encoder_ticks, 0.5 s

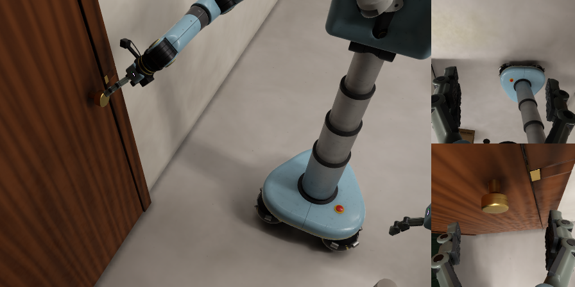R joints 4 52 86 7 -75 -78, 433 -708 1025, 23 -68 -69, -94 2 -34, 104. L joints 53 0 62 0 -115 0, 614 241 1106, 0 0 -100, 0 -100 0, 104. Torso joints 607. Camera 1131 -18 1934, -55 -26 -79, -43 90 0
2089,2634,3027,2133,1195,1159,104,2655,2048,2754,2047,738,2048,104,607

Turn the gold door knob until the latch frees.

2095,2621,3016,2100,1207,1143,104,2655,2048,2753,2048,738,2048,104,607
